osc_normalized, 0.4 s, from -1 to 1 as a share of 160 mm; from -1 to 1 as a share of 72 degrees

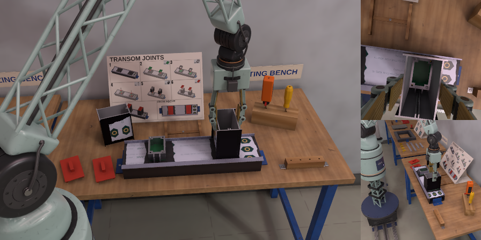R 743 -66 193, 0 0 -100, 68 -73 0, 72. Base. Camera -130 -600 993, 60 52 -61, 64 -77 -3

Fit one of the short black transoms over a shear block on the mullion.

[0.002, 0.000, -0.031, 0.000, 0.000, 0.000, 0.29, 0.000, 0.000, 0.000]
